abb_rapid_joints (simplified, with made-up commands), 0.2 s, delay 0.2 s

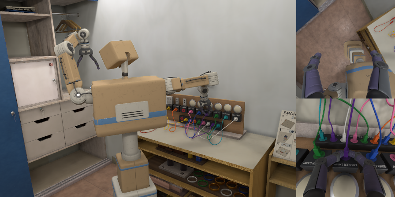R joints 65 106 -77 98 -64 -10 48, 229 -693 158, 20 -28 -94, 82 58 0, 6, tips 0 -11 145, 0 12 146. L joints 161 13 -147 66 79 115 13, 332 199 588, 15 -1 -99, 0 -100 1, 126, tips 0 75 146, 0 -74 147. Torso joints 586. Base. Camera -1355 277 741, 93 -28 -23, -30 -95 -5
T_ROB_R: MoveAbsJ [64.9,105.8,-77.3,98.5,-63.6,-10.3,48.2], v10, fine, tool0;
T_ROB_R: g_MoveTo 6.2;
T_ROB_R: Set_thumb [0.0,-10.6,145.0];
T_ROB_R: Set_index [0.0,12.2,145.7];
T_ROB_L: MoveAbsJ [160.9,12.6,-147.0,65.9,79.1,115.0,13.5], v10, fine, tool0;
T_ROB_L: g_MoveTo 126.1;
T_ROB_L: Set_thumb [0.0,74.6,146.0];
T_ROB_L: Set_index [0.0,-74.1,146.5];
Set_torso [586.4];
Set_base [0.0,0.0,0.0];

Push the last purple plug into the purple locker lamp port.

T_ROB_R: MoveAbsJ [64.6,104.6,-77.2,95.8,-62.8,-10.2,46.9], v60, fine, tool0;
T_ROB_R: g_MoveTo 0.0;
T_ROB_R: Set_thumb [0.0,13.2,131.2];
T_ROB_R: Set_index [0.0,-24.7,121.8];
T_ROB_L: MoveAbsJ [160.8,12.5,-146.9,65.7,78.8,115.0,13.3], v10, fine, tool0;
Set_base [0.0,-0.2,0.0];
